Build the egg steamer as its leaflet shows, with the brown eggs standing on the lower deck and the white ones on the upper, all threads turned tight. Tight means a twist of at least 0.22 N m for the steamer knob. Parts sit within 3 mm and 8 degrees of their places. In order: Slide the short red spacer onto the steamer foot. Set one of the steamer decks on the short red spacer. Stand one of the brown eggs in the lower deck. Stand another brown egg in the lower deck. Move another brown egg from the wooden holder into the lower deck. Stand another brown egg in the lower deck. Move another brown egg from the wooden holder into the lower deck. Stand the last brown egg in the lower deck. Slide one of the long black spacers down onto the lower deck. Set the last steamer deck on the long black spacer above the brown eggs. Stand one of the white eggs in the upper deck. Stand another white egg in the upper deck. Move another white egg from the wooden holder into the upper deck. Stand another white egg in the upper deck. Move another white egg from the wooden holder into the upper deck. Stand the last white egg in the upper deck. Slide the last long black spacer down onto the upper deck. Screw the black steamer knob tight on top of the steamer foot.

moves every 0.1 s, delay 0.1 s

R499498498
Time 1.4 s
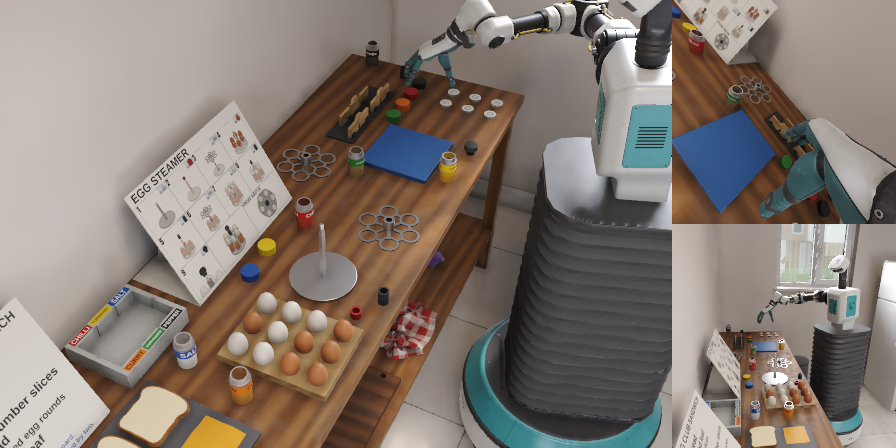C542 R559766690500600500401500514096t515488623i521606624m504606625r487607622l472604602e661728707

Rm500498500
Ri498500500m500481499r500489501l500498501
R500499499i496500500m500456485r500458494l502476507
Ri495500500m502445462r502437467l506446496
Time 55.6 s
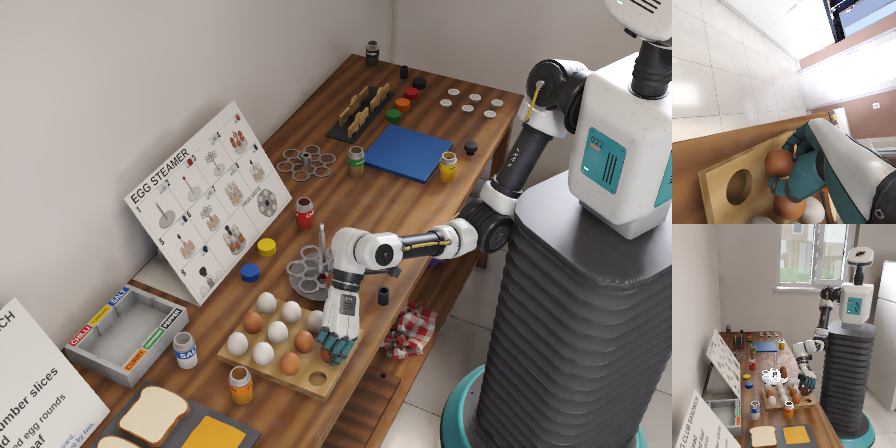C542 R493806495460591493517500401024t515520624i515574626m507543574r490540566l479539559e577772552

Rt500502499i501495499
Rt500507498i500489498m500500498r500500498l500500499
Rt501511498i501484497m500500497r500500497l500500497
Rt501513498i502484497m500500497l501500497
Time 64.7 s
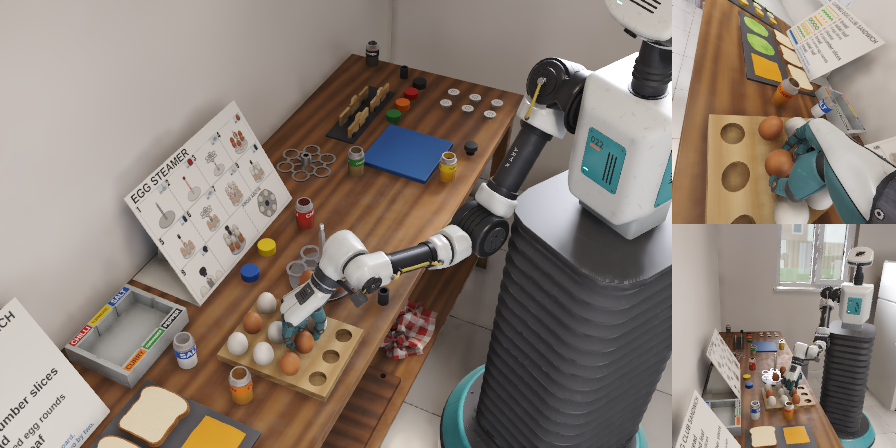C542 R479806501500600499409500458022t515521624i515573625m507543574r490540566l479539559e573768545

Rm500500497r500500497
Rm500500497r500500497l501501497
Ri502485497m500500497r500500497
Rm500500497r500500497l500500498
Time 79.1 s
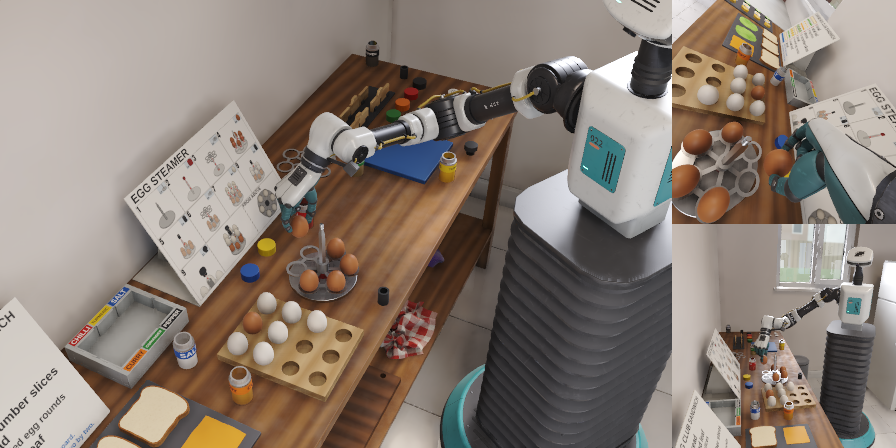C542 R476785567500600500420500440022t516522624i515571625m507545562r490543556l478542551e563749620

R512520503
R506515501
R503510500
R501505499
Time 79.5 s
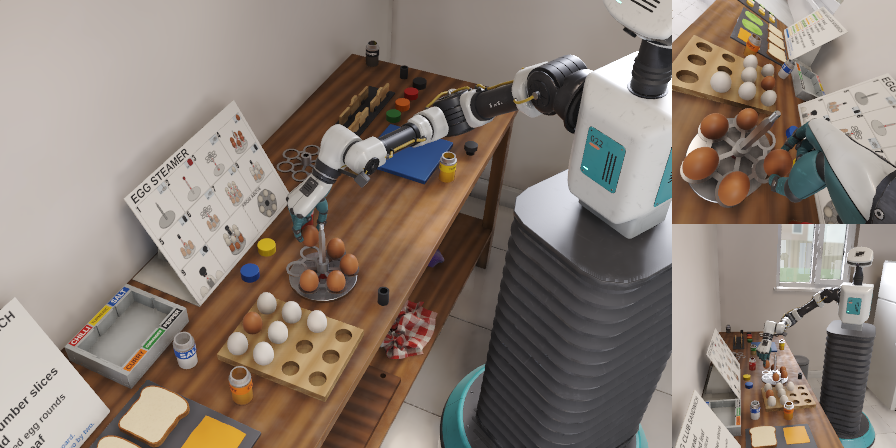C542 R480793569500600500420500440022t516522624i515571625m507545562r490543556l478542551e568749625

R501502499
hold
hold
hold
R500506500499500500500
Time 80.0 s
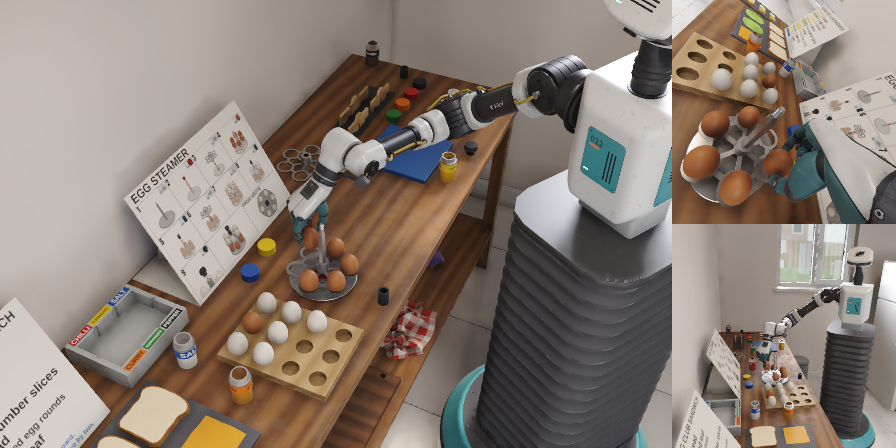C542 R480794569500600500420500440022t516522624i515571625m507545562r490543556l478542551e569750624

R499514500
R500515500
R501512499499500501500
R501509499
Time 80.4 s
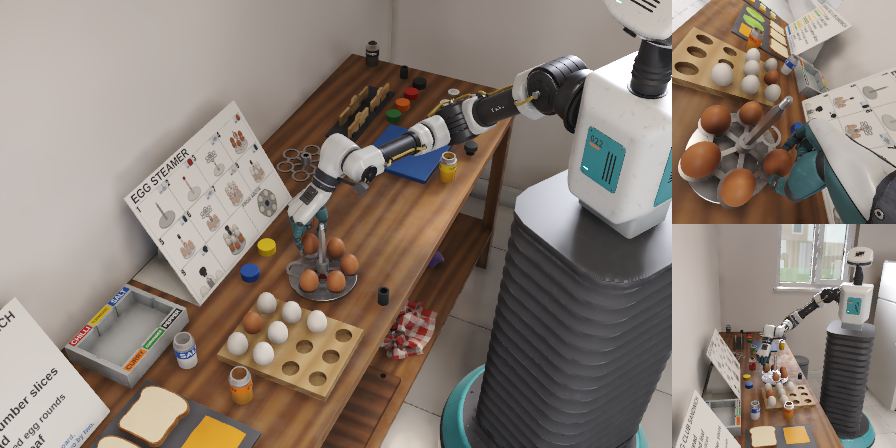C542 R480800569500600499420499440022t516522624i515571625m507545562r490543556l478542551e571754621

R501506500t500511498i501489498
R501502500t500504499i500496499
Rt500499500i500501500
R501500499t500497500i500503500
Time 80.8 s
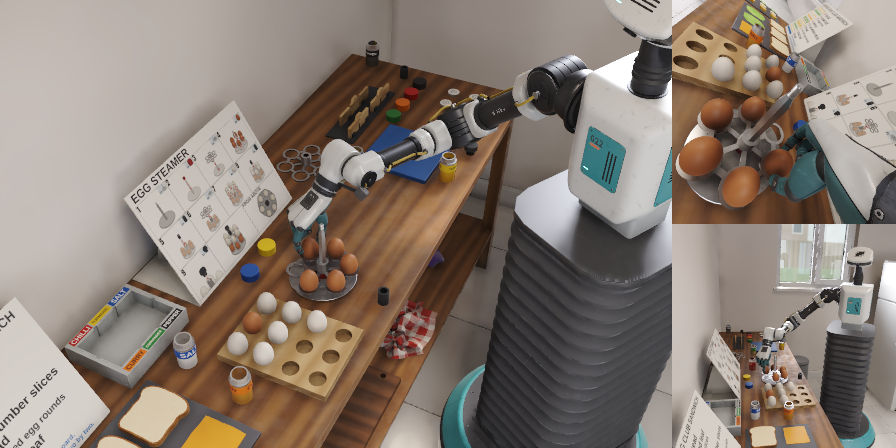C542 R480803569499600498420498440022t516521624i515572625m507545562r490543556l478542551e571755621

Rt501495500i501505500
Rt500493500i500507500m500499505r500498504l500498504
Rt500495500i500505500m500498507r500499504l500499503
Rt499498500m500499508r500498507l501498506
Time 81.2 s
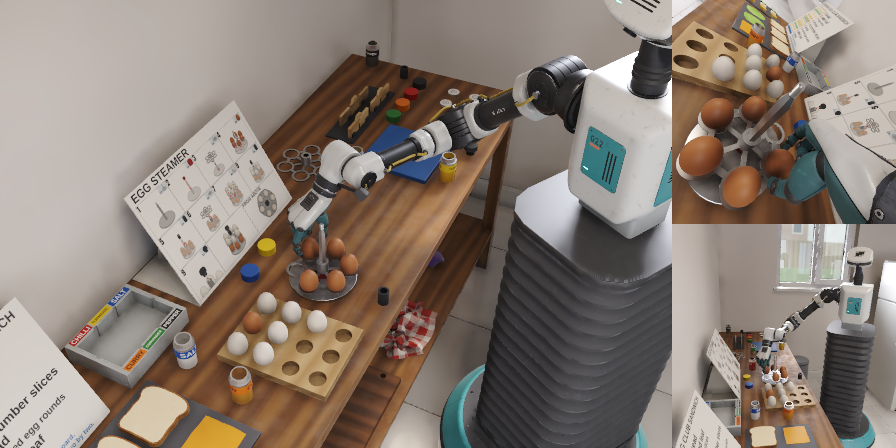C542 R480803569500600498420498440030t516516624i516577625m507545563r490542557l478541552e571755620

Rm500500506r500500504l501500503
Rm500500505r500500503l500500503
Rr500500502l500500502
Rr500500502
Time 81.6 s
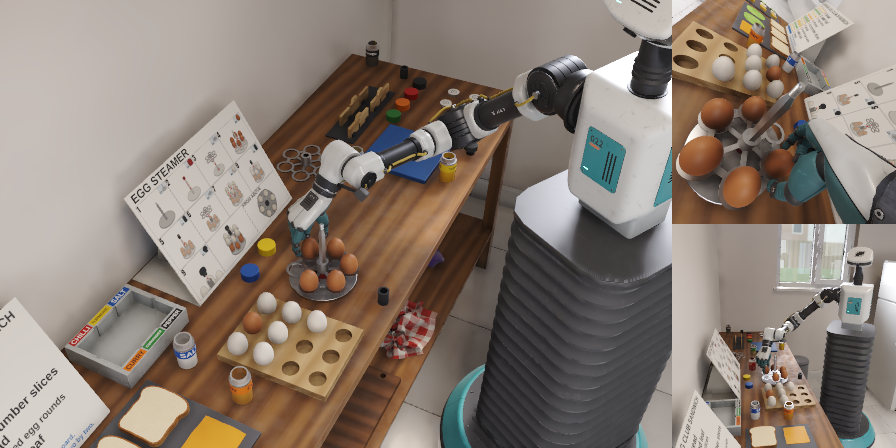C542 R480803569500600498420498440032t515514624i515580625m507544573r490541563l478540557e571755620

hold
Rr500499501l501500501
R501498499501500499500r500499501
Rt500505500i500495500
Rr500500501
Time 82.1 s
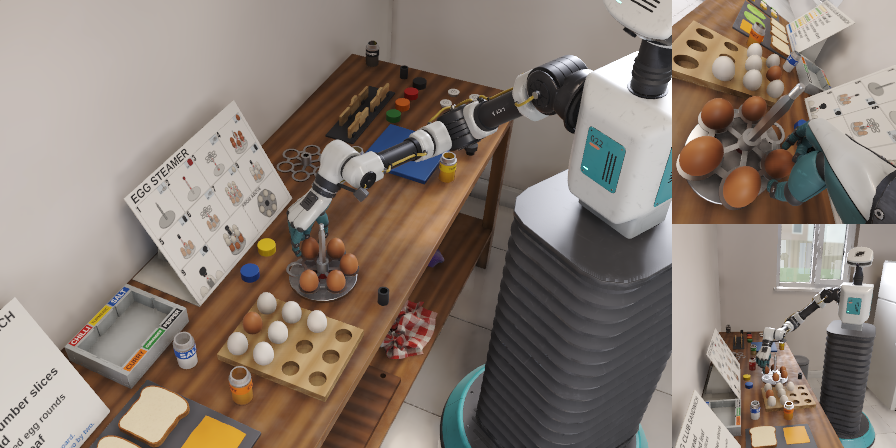C542 R480803569500600499420500440032t515514624i515580625m507543574r490540565l479539559e571755620

Rt500505500i500495500
Rt500504500i500495500
Rt500504500i500495500
Ri500495500
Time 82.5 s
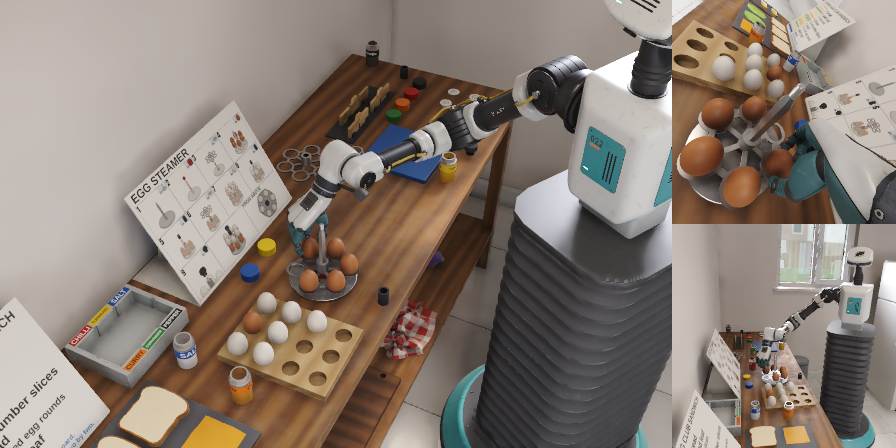C542 R480803569501600499420500440024t515520624i515573625m507543574r490540566l479540559e571755620

Rt500504499i500496499r500500499
Rt500509498i501491498m500500497r500500497l500500498
Rt501514497i502486497
R501498499m500500497r500500497l500500497
R501497499t501514497i502486497m500500497r500500497
R501496498502500501500i501486497m500500497r500500497l501501498
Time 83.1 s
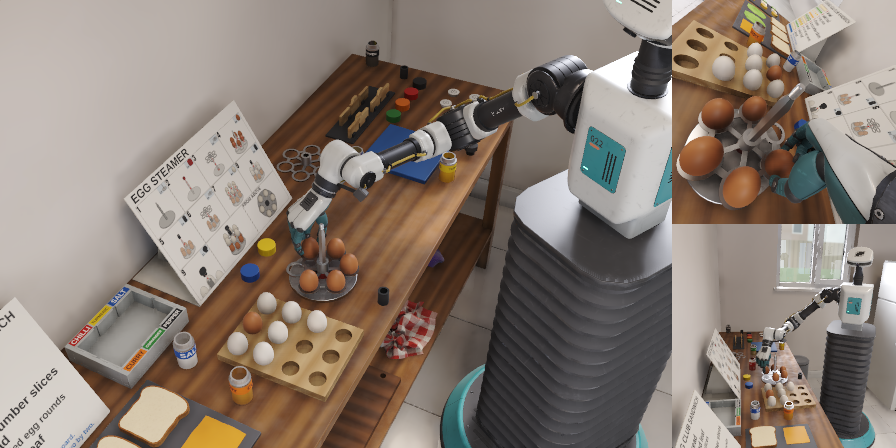C542 R480803569500600499420500440021t515521624i516571625m507543571r490540563l479540557e571755620

R502496498504500502500m500500497r500500497l501501498
R502497498505500503500m500500497r500500497l500501498
R502498499505500503500
R501498498505500504500m500500497r500501497l500500498
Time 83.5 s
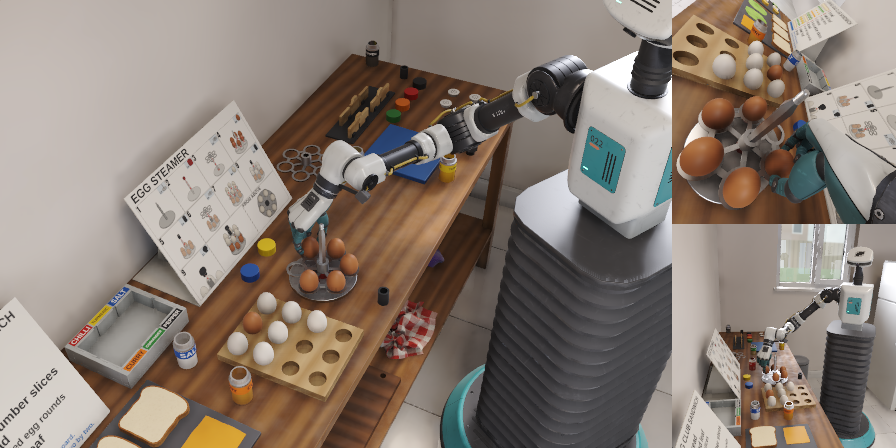C542 R480802569498600504420501440021t515521624i515571625m507544567r490540560l479541554e572757618

R501498498505500504500
R502500499m500501497l500501498
R501501499
Rr499501499l500501499
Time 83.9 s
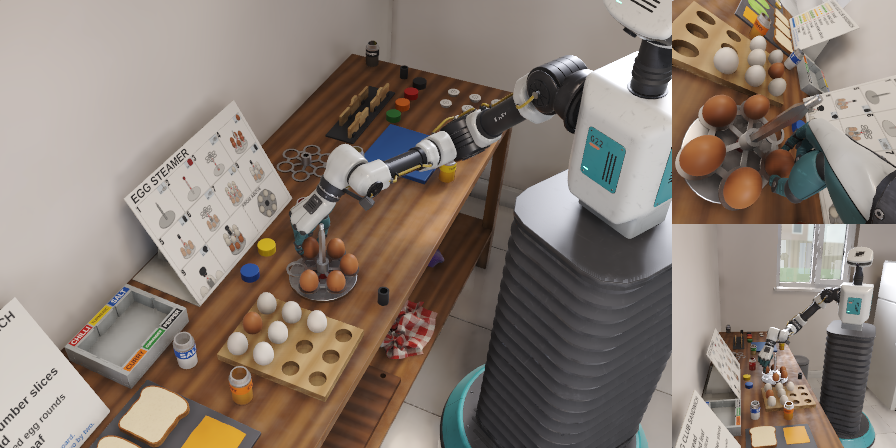C542 R480802568493599510420500440021t515521624i515571625m507544564r490541557l479541552e573760616

Rt500511498i501489498
R501499500t500504500i500496500r500501500
Rt500499500i500501500m500500501r501499501l500499500
Rt500497500i500503500
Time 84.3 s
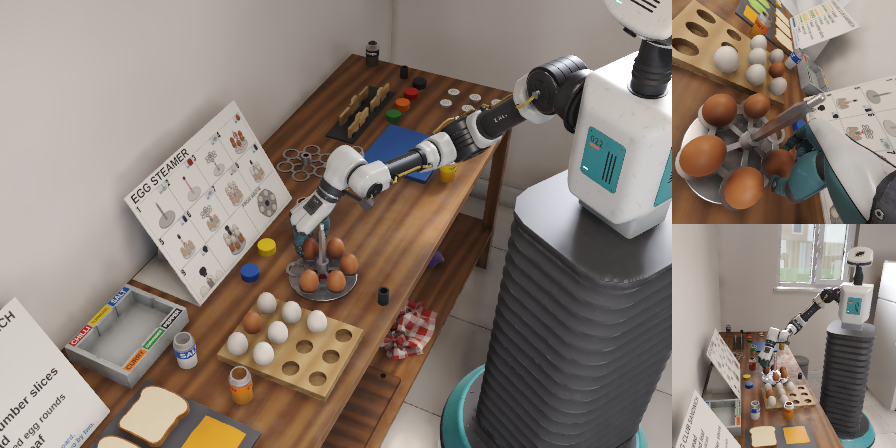C542 R480803568493599509420500440022t515521624i515572625m507545563r490542556l478542551e573760615

Rt500495500i500505500
Rt500494500i500506500m500499505r500499504l501499504
Rt500496500m500499507l501499503
Rm500499507r499500507l501498503
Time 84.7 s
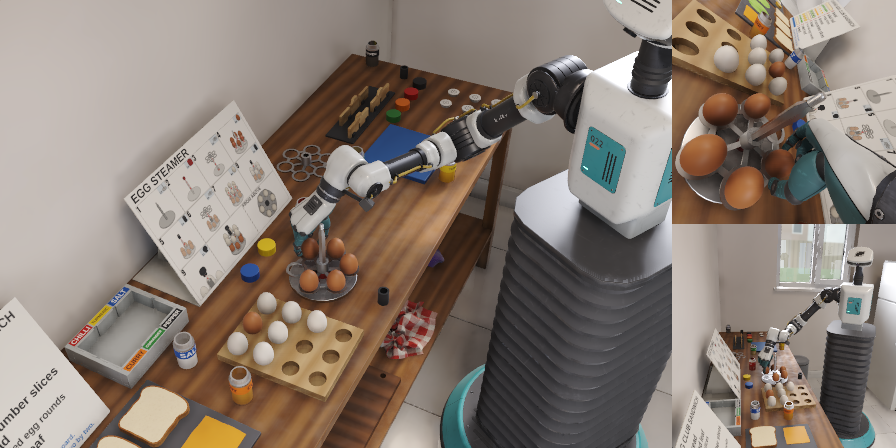C542 R480803569493599510420500440031t515515624i514578626m507544566r491540559l479540553e573760615

Rm500500505r499501504l500499504
Rm500500503r499501503
Rm500500502r500500502
Rl500500502
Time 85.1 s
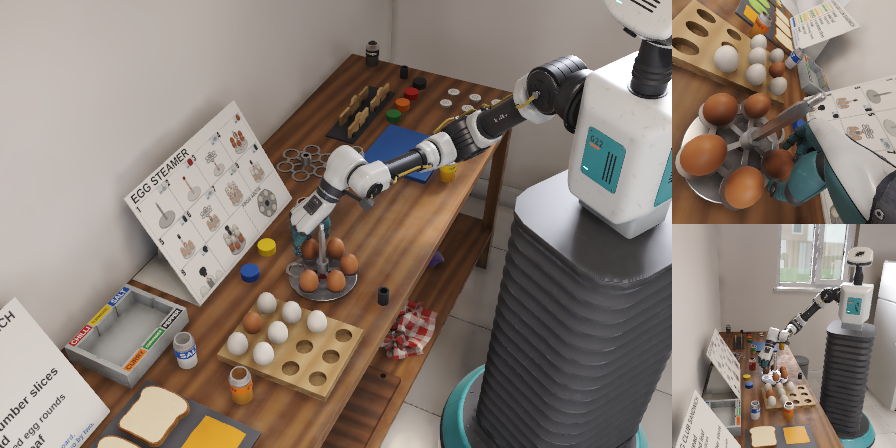C542 R480803569493599510420500440032t515514624i515580626m507543573r490541564l479539557e573760615

hold
R501497499r500500501
R501487499
R501477499
R499472497500501499500
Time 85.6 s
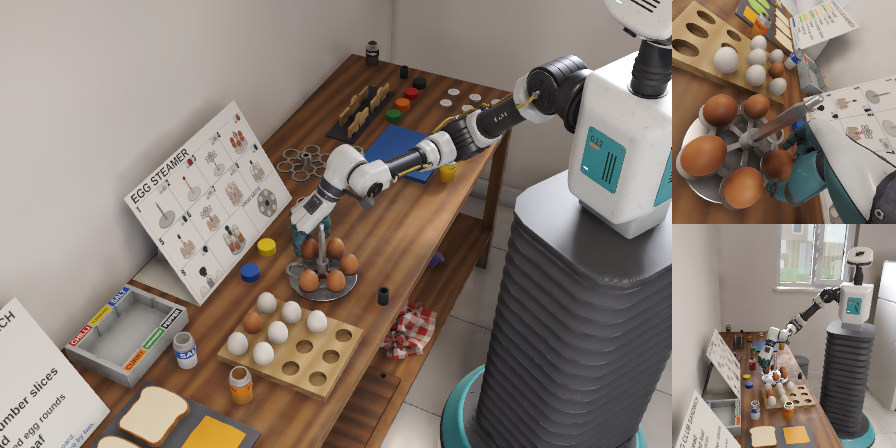C542 R480801568493599510420500440032t515514624i515580626m507543574r490540566l478539559e573759616

R496472493498503498500
R487475482494507497500
R478480470490511494500t500499500
R469485459487515492500
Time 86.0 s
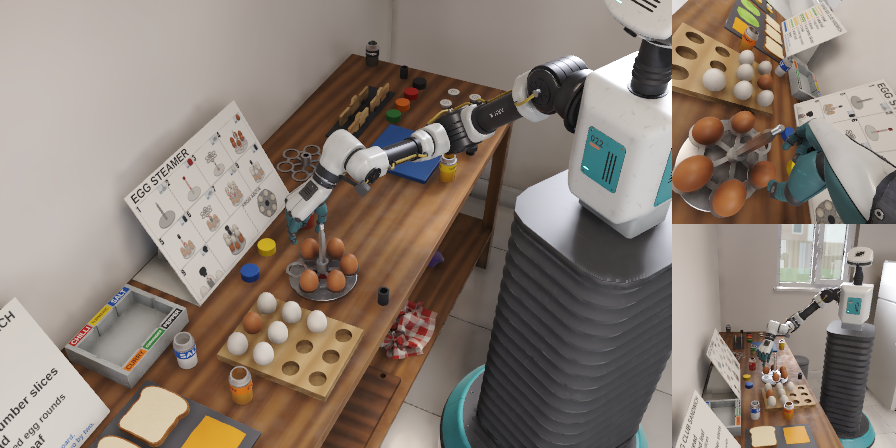C542 R478790565496600506417500444032t515514624i515580626m507543574r490540566l478539559e568757615

R465488453485518492500
R466490453484518493500
R469492456484516495500
R474495464486514497500
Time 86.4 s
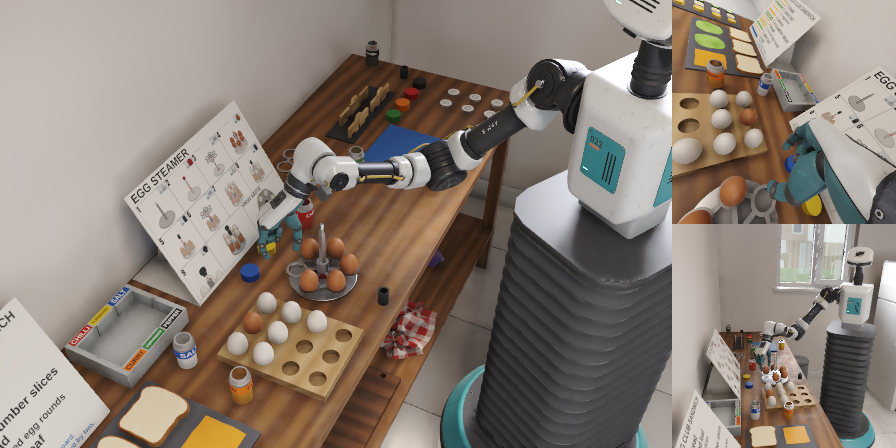C542 R464785545508598483406501466033t515513624i515580626m507543574r490540566l478539559e555761587

R480498472489512499500
R485500478492510500500
R489501484494507500500
R493502489496504500500
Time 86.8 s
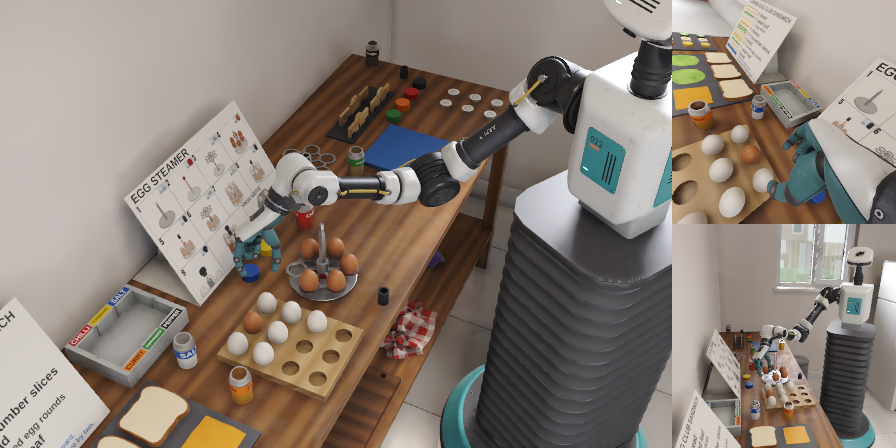C542 R453785530506593464401501484033t515513624i515580626m507543574r490540566l478539559e550757572

R497504493497503500500
R499502497
R501501500
R501499500
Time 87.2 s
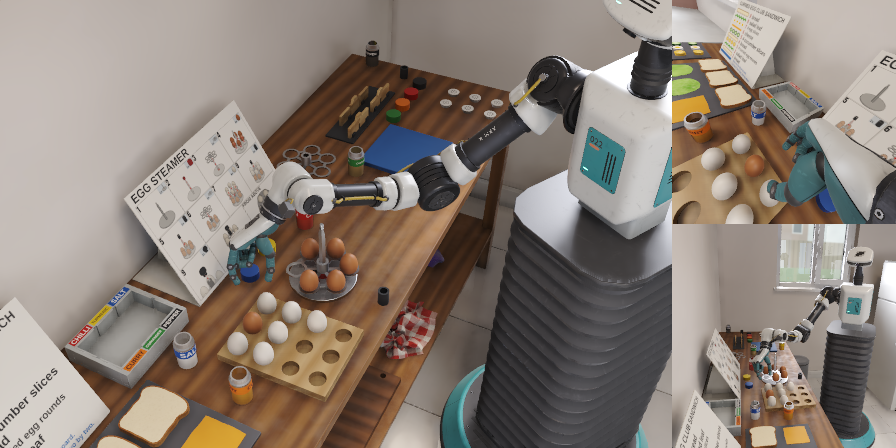C542 R451786527506591460401501488033t515513624i515580626m507543574r490540566l478539559e550757570

hold
hold
hold
R501503491
